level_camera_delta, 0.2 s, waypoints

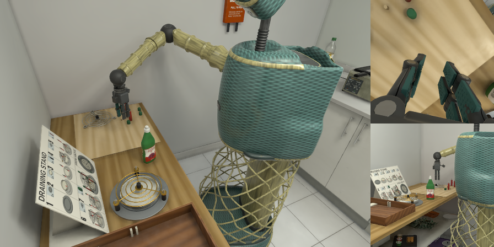R -355 688 1147, 0 100 0, 80 0 -61, 36. Base. Camera 845, 1 55 84, 100 -2 0

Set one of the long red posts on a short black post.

R489502553501500500500 B500500500
